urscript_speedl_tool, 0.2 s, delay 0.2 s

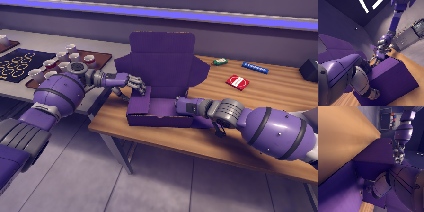R 103 447 396, 2 58 81, -100 2 1, 0, tips 17 37 122, 20 50 125, 5 47 125, -12 45 120. L -96 402 401, 60 80 -1, -80 60 2, 60, tips 15 -9 124, 21 -84 125, 4 -85 125, -12 -84 122. Base. Head 0 49. Camera 474, 0 76 65, 100 0 0

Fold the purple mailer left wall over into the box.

speedl(in_tool([0.000, 0.000, 0.000, 0.00, 0.00, 0.00]), a=5) # right
rq_move(255) # right
set_thumb([0.000, 0.000, 0.000]) # right
set_index([0.000, 0.000, 0.000]) # right
set_middle([0.000, 0.000, 0.000]) # right
set_ring([0.000, 0.000, 0.000]) # right
speedl(in_tool([0.000, 0.000, 0.000, 0.00, 0.00, 0.00]), a=5) # left
rq_move(104) # left
set_thumb([0.000, 0.000, 0.000]) # left
set_index([0.001, 0.005, -0.003]) # left
set_middle([-0.001, -0.001, 0.000]) # left
set_ring([0.000, 0.000, 0.000]) # left
set_base([0.000, 0.000, 0.00])
set_head([0.00, 0.00])
